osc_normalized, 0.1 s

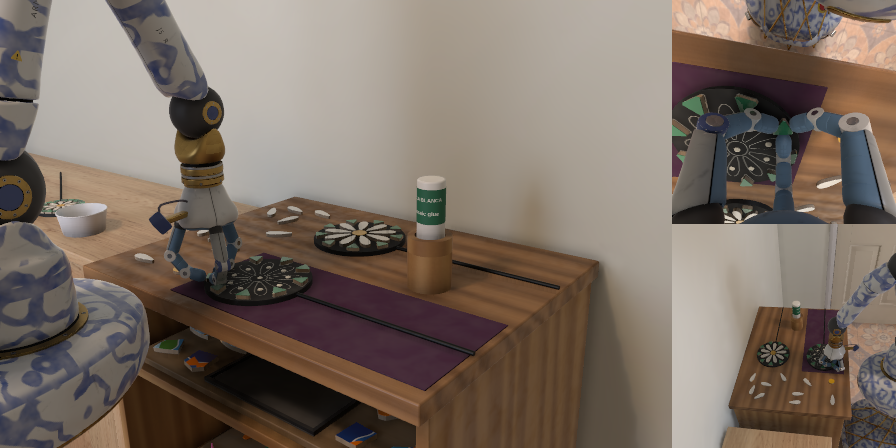R 341 -12 8, -1 0 -100, 35 94 -1, 15, tips 0 -16 131, 14 8 132, -13 7 131. Base. Camera -233 -760 391, 72 62 -31, 65 -76 -3

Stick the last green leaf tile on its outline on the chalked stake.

[0.000, 0.002, 0.014, 0.000, 0.000, 0.000, 0.70, 0.000, -0.019, 0.000, 0.009, 0.009, 0.000, -0.016, 0.010, 0.002, 0.000, 0.000, 0.000]
